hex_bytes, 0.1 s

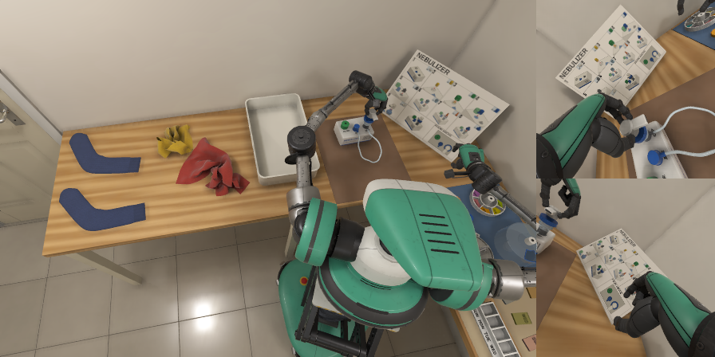R 721 964 618, 14 90 42, 10 -43 90, 25, tips 15 19 124, 15 74 125, 6 44 74, -10 40 66, -21 39 59. L 449 973 846, 2 100 -1, -95 2 -32, 26, tips 14 -26 123, 25 -66 125, 4 -68 125, -10 -43 56, -22 -41 51. Base. Camera 1997, 1 88 48, 100 -1 0

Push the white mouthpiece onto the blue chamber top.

800800800800800800BD18008008008008008008008008008008008008008008008018007ED800800800AFA8008288018027DE8058077DE805800800800800800800800800800
